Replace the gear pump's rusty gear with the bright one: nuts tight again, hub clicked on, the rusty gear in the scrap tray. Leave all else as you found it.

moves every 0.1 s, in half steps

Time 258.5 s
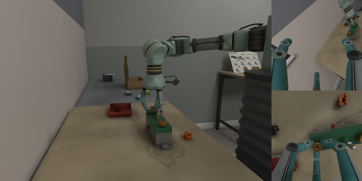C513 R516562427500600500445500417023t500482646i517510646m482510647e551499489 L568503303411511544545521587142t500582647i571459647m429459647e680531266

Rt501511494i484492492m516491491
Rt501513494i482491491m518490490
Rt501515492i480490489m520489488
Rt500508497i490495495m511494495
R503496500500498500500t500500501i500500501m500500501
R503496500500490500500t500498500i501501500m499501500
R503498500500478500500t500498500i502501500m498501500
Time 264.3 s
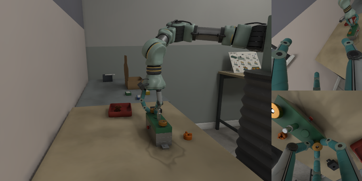C513 R516562427500600500469500595023t500482646i519508646m483511646e549480485 L568503303411511544545521587142t500582647i571459647m429459647e680531266

R504496504500648500500i476491487m520486487
R504498504500648500500
R504496504500648500500
R504496504500650500500
R507496504500650500500
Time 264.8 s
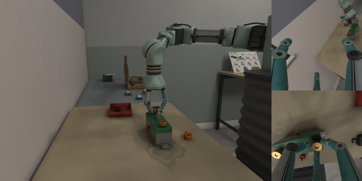C513 R516562427500600500565500576023t500481646i518508646m483510646e550484486 L568503303411511544545521587142t500582647i571459647m429459647e680531266

R507496504500648500500e500516503
R507498504500648500500e500518503
R506496503499648499500e500518503
R507496501499648499500
R507496501499648499500t500518492i477492488m521489489
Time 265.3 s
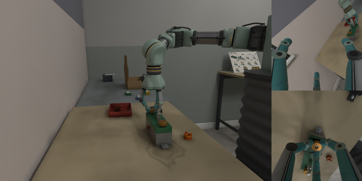C513 R516562427500600500599500485023t500481646i517508646m482509646e550487488 L568503303411511544545521587142t500582647i571459647m429459647e680531266

R507496501500648500500
R507496501501648499500
R506498500501648499500t500518491m522489487
R506498500499648499500
R506498500500648500500
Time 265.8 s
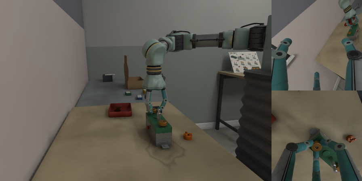C513 R516562427500600500539500408023t500481646i516509646m481509647e550492488 L568503304411511544545521587142t500582647i571459647m429459647e680531266

R506496500500648500500
R504496501500646500500i480490488m524490487
R503498500500630500500
R503496500500608500500
R503496500500570500500t500514493i482490490m521490489
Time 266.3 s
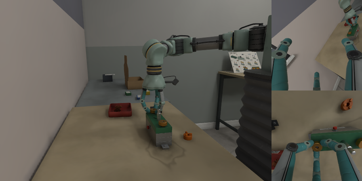C513 R516562427500600501452500412023t500482646i517510646m481510647e550498489 L568503303411511544545521587142t500582647i571459647m429459647e680531266

R503496500500538500500
hold
hold
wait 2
R504496501499498499500t500507497i491495496m511495495
R503496500499496499500t500501500i499500500m501500500
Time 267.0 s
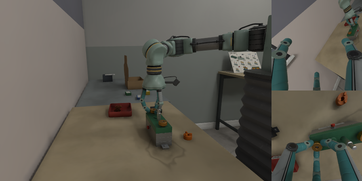C513 R516562427500600500443500418024t500482646i517510647m481510647e550499489 L568503303411511544545521587142t500582647i571459647m429459647e680531266

R503496500500484500500t500499500i501501500m499501500
R501498501500466500500t500497500i502501500m498501500
R501498501500430500500t500496499i503501499m498502499e497478497
R503498503500396500500t500494500i505502500m497503500
R503498503500370500500m498502499
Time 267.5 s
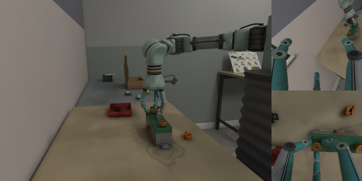C513 R516562427500600500480500402034t500475646i521512646m477513647e550496489 L568503303411511544545521587142t500582647i571459647m429459647e680531266

R503498503500358500500m499501500
R501498501500354500500i501501500
R501498501500354500500
R501498501500354500500
R501496501499354499500
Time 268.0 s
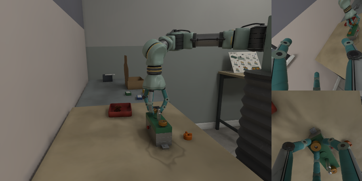C513 R516562427500600500572500430037t500474646i523513647m476513647e550491488 L568503303411511544545521587142t500582647i571459647m429459647e680531266

R501496501499354499500
R501498501500354500500
R503498503500352500500
R503498503499352501500
R503496503500352500500
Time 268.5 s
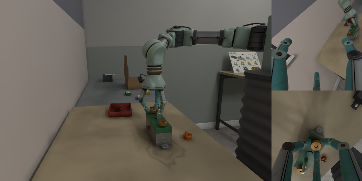C513 R517562427500600500597500524037t500474646i523513647m476513647e550486487 L568503303411511544545521587142t500582647i571459647m429459647e680531266

R503498503500354500500
R501496501500354500500
R501498501500354500500
R501498501499354499500
R501498501500352500500
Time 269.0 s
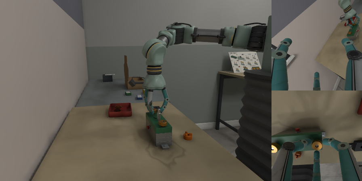C513 R517562427500600500532500595037t500474646i523513647m476513647e550483486 L568503303411511544545521587142t500582647i571459647m429459647e680531266

R503498503500352500500
R501498501500352500500
R501498501500354500500
R501498501499354499500
R501498504499354499500
